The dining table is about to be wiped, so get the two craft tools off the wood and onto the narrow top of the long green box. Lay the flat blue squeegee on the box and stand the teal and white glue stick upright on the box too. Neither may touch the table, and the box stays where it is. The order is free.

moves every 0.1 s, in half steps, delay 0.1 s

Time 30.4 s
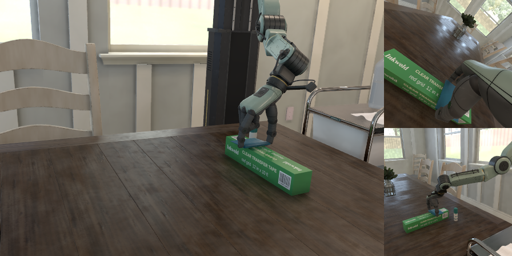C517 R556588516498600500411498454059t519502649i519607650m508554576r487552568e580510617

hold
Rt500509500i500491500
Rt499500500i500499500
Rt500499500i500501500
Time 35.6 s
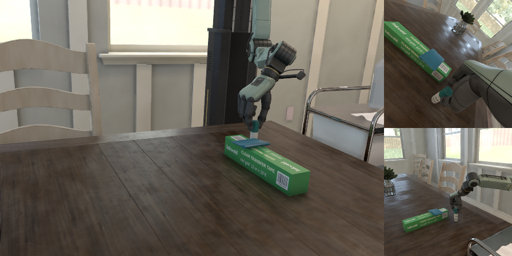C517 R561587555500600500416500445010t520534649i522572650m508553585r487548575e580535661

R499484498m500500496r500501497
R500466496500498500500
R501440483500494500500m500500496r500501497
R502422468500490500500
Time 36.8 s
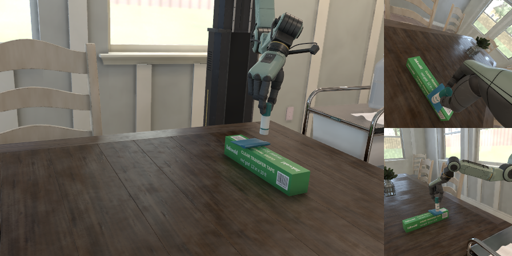C517 R563564520500600501437501422011t520533649i521572650m508554576r487552567e579521631

R503508416497478499500
R502510426497480499500
R502512445497482499500
R501514467497486499500
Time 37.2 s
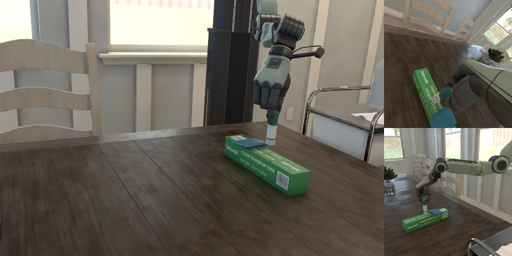C517 R564566501500600501450501413011t520533649i521572650m508554576r487552567e577508615

R501514486497492499500
R501506497
hold
hold
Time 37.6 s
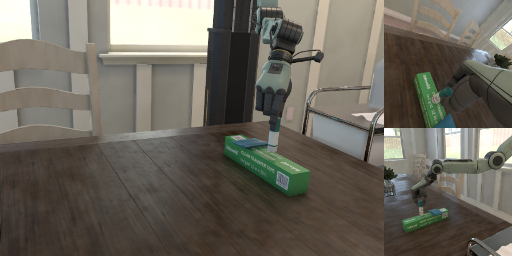C517 R564568496500600501457500410011t520533649i521572650m508554576r487552567e576503611

hold
R500504500
R500508500
R500512500498500501500
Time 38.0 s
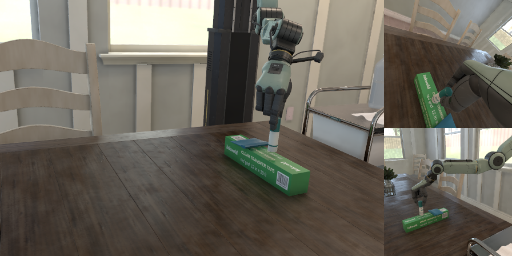C517 R564568496500600500457500410011t520533649i521572650m508554576r487552567e576504611

R501514502
R501514502
R500510500
R500506500
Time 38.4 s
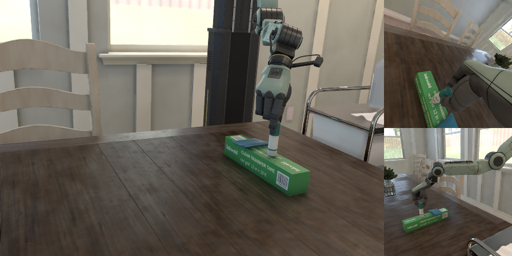C517 R564571496500600500457499410011t520533649i521572650m508554576r487552567e576504611

hold
hold
R500502500t501509498i502491498
Rt499500500i500499500
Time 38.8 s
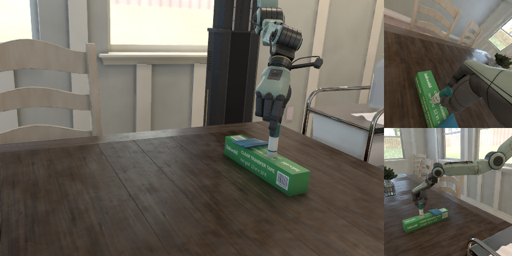C517 R564572496500600499457499410011t520533649i521572650m508554576r487552567e576504611

R500502500500498500500t500499500i500501500
Rt500499500
Ri500501500
R500500500t500499500
R500494500t500495500i499505500m500500501r500500501
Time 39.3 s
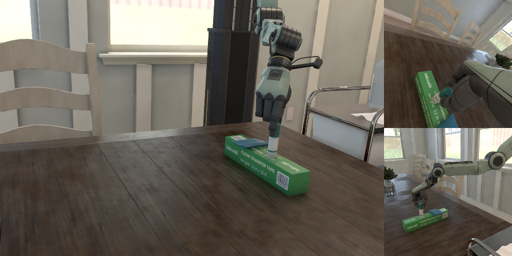C517 R564572496500600499457499410014t519531649i521574651m508554576r487552567e576504611

R500482500t500491500i498512499m500501504r500498505
R500464500t500490500i498514499m500498508r500498506
R500448500t500490500i499513500m500496507r500499506
R500432500t500490500i500511500m500499507r500499506
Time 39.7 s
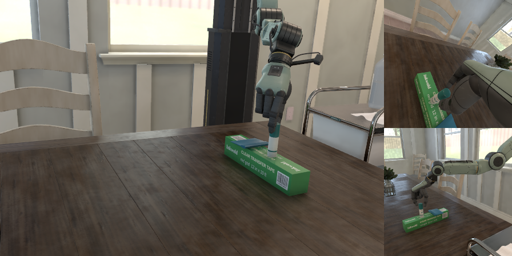C517 R564568496500600499457499410027t519524649i520585650m508554580r487550571e576504612

R500422500t500490500i500510500m500500506r500499506
R500424500t500489500i500510500r500498505
R500434500t500489500i500510500
R500452500t500490500i500510500m500500501
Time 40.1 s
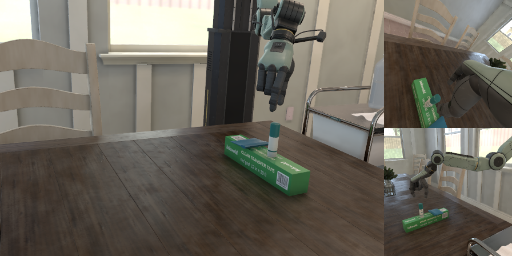C517 R564552496500600499457499410045t519511649i519598650m508552588r487549578e576504612

R500472500t500495500
R500488500t500499500
hold
hold
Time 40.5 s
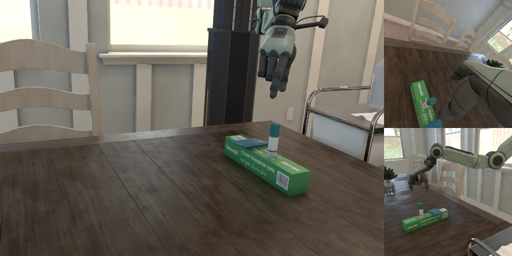C517 R564545497500600499457499410058t519503649i519608650m508552589r487548579e576503611

hold
hold
hold
hold
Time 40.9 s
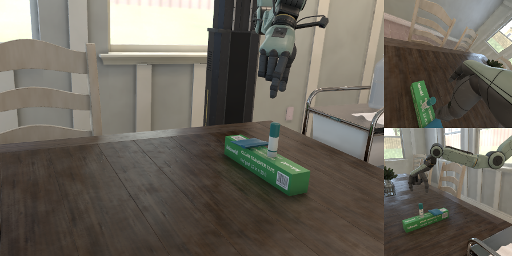C517 R564545496500600499457499410058t519504649i519608650m508552589r487548579e576503611

hold
hold
hold
hold
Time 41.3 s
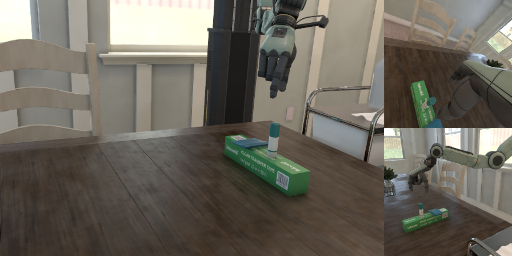C517 R564545496500600499457499410058t519504649i519608650m508552589r487548579e576503611

done
